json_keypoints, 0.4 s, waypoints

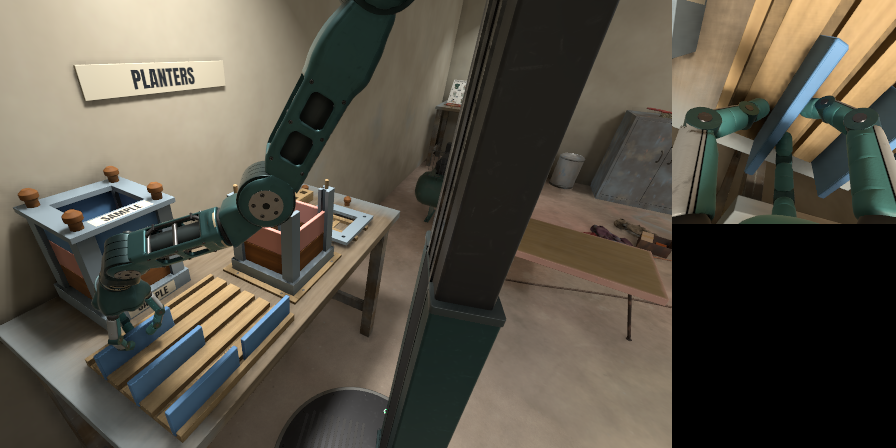R 510 122 827, 0 0 -100, -96 28 0, 34, tips 0 -25 152, 22 13 152, -22 13 153. Base. Camera 17 504 1398, 16 -85 -50, -98 -22 6
{"arm": {"points": [510.4, 121.1, 946.5, 536.3, 113.9, 826.4, 484.2, 129.4, 826.6], "thumb": [0.0, -25.3, 152.5], "index": [21.7, 12.6, 152.1], "middle": [-22.5, 13.0, 152.7]}, "base": [0.0, 0.0, 0.000]}

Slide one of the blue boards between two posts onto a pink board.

{"arm": {"points": [510.2, 121.3, 946.6, 530.0, 115.9, 826.5, 490.0, 127.7, 826.6], "thumb": [0.0, -9.8, 152.8], "index": [20.7, 11.6, 153.1], "middle": [-20.5, 12.0, 152.7]}}
